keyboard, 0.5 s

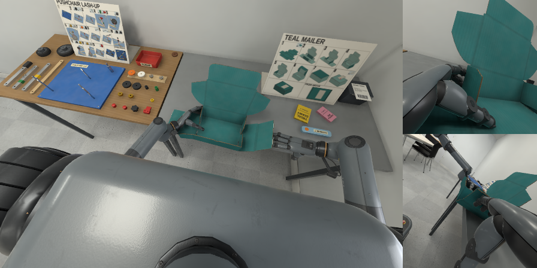R 368 611 190, -31 94 13, -86 -33 39, 96, tips 17 -36 107, 32 128 108, 6 129 108, -20 129 105. L 2 638 374, 90 43 1, -14 33 -93, 96, tips 35 3 124, 30 -117 117, 6 -101 125, -18 -106 121. Base. Head 12 66. Camera 1455, 0 91 41, 100 0 0

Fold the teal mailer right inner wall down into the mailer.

R> a60 r42 w14 e7 l1 thumb 0 13 9 index -2 -19 12 middle 0 -20 13 ring 1 -21 12 L> x1
